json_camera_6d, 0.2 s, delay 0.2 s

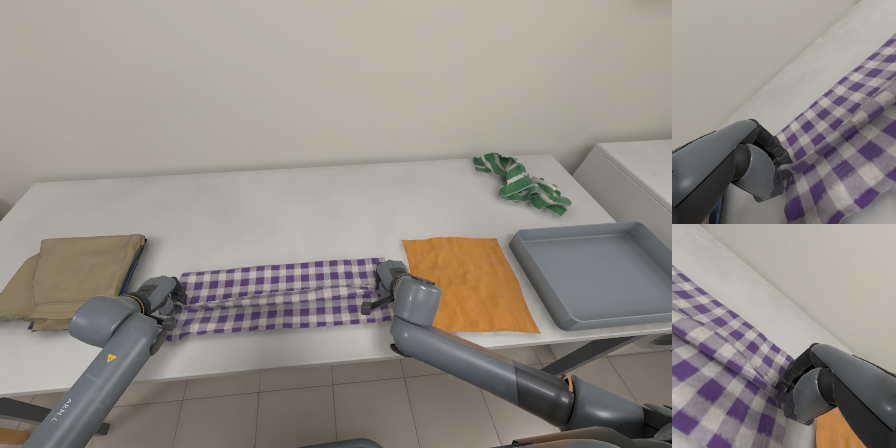R 119 166 735, -1 60 80, -7 -80 60, 0, tips 17 43 121, 24 57 124, 6 56 124, -13 52 121. L -382 198 706, -2 61 79, 7 79 -61, 0, tips 16 -42 121, 24 -57 124, 6 -57 124, -13 -53 121. Base. Head -7 49. Camera 1487, 0 -66 -75
{"right": {"position": [0.119, 0.166, 0.735], "rotation": [-0.997, 0.055, -0.049, -0.074, -0.798, 0.598], "gripper": 0.000, "thumb": [0.017, 0.043, 0.121], "index": [0.024, 0.057, 0.124], "middle": [0.006, 0.056, 0.124], "ring": [-0.013, 0.052, 0.121]}, "left": {"position": [-0.382, 0.198, 0.706], "rotation": [0.998, -0.040, 0.058, 0.067, 0.790, -0.609], "gripper": 0.000, "thumb": [0.016, -0.042, 0.121], "index": [0.024, -0.057, 0.124], "middle": [0.006, -0.057, 0.124], "ring": [-0.013, -0.053, 0.121]}, "base": [0.000, 0.000, 0.000], "head": [-0.119, 0.849]}

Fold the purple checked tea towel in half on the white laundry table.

{"right": {"position": [0.118, 0.168, 0.735], "rotation": [-0.998, 0.048, -0.044, -0.066, -0.743, 0.667], "gripper": 0.015, "thumb": [0.017, 0.029, 0.124], "index": [0.025, 0.063, 0.125], "middle": [0.006, 0.064, 0.125], "ring": [-0.014, 0.063, 0.121]}, "left": {"position": [-0.382, 0.200, 0.706], "rotation": [0.998, -0.043, 0.053, 0.067, 0.731, -0.679], "gripper": 0.013, "thumb": [0.017, -0.029, 0.124], "index": [0.025, -0.063, 0.125], "middle": [0.006, -0.063, 0.124], "ring": [-0.014, -0.063, 0.121]}, "base": [0.000, 0.000, 0.000], "head": [-0.119, 0.849]}
